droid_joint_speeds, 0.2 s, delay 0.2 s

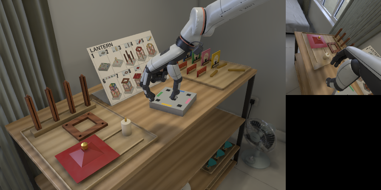R joints 14 12 108 27 43 -76, 638 -46 164, -2 -1 -100, 91 42 -2, 58, tips 21 27 177, 33 106 178, 9 106 178, -14 57 94, -30 56 85. Torso joints 474. Base. Camera 263 594 585, 51 -71 -49, -83 -56 -6

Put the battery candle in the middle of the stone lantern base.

[-0.27, 0.46, -0.47, 0.00, -0.09, 0.12, 0.58, 0.000, 0.000, 0.000, 0.000, 0.000, 0.000, 0.000, 0.000, 0.000, 0.000, 0.000, 0.000, 0.000, 0.000, 0.000, 0.000, 0.000, 0.000, 0.00]
